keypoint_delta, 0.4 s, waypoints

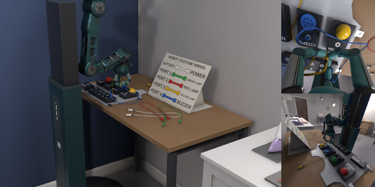R -118 749 2311, 2 100 2, 32 1 -95, 7, tips 0 -14 136, 7 4 132, -12 7 136. Base. Camera 825, 0 33 94, 100 0 0

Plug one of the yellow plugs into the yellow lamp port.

R533514483501501491490501502t500505496i498499498m508494494 B500500500
